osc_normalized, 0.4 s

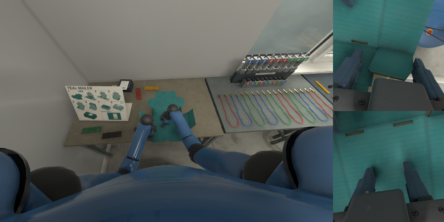R 501 1 19, 2 35 -94, 100 -4 0, 50. L 400 89 52, -1 0 -100, -100 3 1, 86. Base. Camera 94 -5 859, 53 -4 -85, -7 -100 0

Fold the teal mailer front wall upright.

[0.000, 0.000, 0.000, 0.000, 0.000, 0.000, -0.08, 0.158, -0.004, 0.142, 0.000, 0.000, 0.000, -0.79, 0.000, 0.000, 0.000]
